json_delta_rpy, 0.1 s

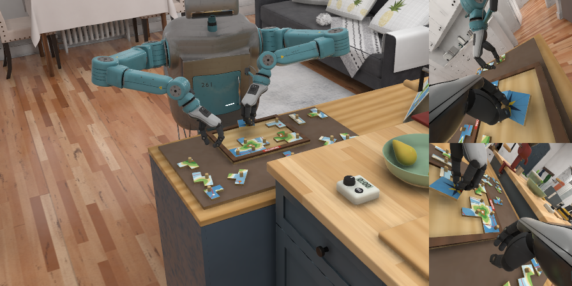R 549 -102 72, -2 -1 -100, 59 80 -2, 17, tips 15 30 124, 24 63 125, 6 63 125. L 441 68 79, -1 1 -100, -71 71 1, 4, tips 15 -35 124, 25 -55 125, 6 -53 126. Base. Camera 2191 -370 968, -87 15 -48, 20 98 -6

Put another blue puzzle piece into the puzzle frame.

{"right": {"position": {"x": 3.0, "y": -11.1, "z": -0.1}, "rotation": {"roll": 0.2, "pitch": 0.1, "yaw": 7.6}, "grip": 0.19}, "left": {"position": {"x": -2.8, "y": -20.9, "z": 0.3}, "rotation": {"roll": -0.1, "pitch": 0.0, "yaw": 6.3}, "grip": 0.00}}
